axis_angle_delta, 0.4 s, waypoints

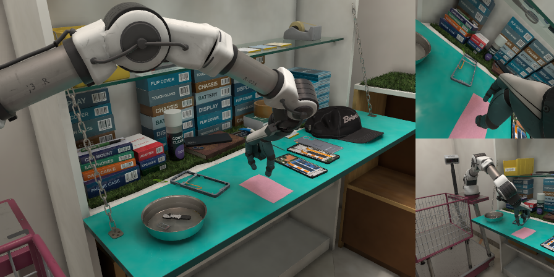R 143 -805 66, 0 -6 -100, 100 -3 0, 21, tips 15 21 125, 15 72 125, 6 43 74, -10 40 66. Camera -432 -179 489, 73 -58 -37, -63 -77 -5

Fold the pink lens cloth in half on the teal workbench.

position: 0.7 -2.5 -3.8; rotation: -0.26 -0.18 0.95 0.3; gripper: 2.2; thumb: 0.0 0.0 0.0; index: -0.1 0.1 0.0; middle: 0.0 0.0 0.0; ring: 0.0 0.0 0.0
